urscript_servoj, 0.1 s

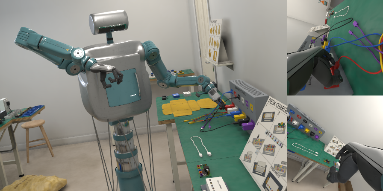R joints -22 130 27 133 77 -14 43, 424 -150 1171, 18 19 -97, 68 68 26, 18, tips 17 24 106, 17 70 108, 7 44 74. L joints -32 26 42 107 63 -46 -71, 291 559 871, 27 43 -86, -90 44 -7, 11, tips 17 -29 107, 18 -66 108, 6 -44 75. Torso joints 379. Base. Camera 1900 -671 1424, -90 40 -20, 43 89 -15
servoj([-0.3925, 2.2765, 0.4713, 2.3129, 1.3394, -0.2370, 0.7521]) # right
rq_move(208) # right
set_thumb([0.017, 0.024, 0.106]) # right
set_index([0.017, 0.070, 0.108]) # right
set_middle([0.007, 0.044, 0.074]) # right
servoj([-0.5606, 0.4579, 0.7384, 1.8711, 1.1071, -0.7945, -1.2324]) # left
rq_move(226) # left
set_thumb([0.017, -0.029, 0.107]) # left
set_index([0.018, -0.066, 0.108]) # left
set_middle([0.006, -0.044, 0.075]) # left
set_torso([0.379])
set_base([0.000, 0.000, 0.0000])

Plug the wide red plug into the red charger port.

servoj([-0.3918, 2.2762, 0.4699, 2.3127, 1.3407, -0.2361, 0.7503]) # right
rq_move(206) # right
set_thumb([0.016, 0.024, 0.106]) # right
servoj([-0.5766, 0.4437, 0.7234, 1.9227, 1.0362, -0.8214, -1.1797]) # left
rq_move(228) # left
set_thumb([0.018, -0.029, 0.107]) # left
set_index([0.018, -0.064, 0.108]) # left
